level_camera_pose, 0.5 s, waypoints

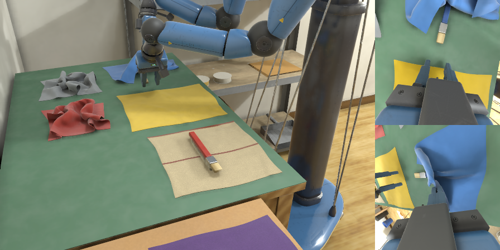R -165 428 1315, -6 91 -42, -33 38 87, 2. L -136 472 1115, -15 89 43, 95 0 32, 37. Base. Camera 1312, -1 50 86, 100 2 0
R459607579494591458467538587002 L466618529485589543595500532037 B500500500

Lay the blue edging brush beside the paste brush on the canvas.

R459607579494591458467538587000 L459619549491594532596500528035
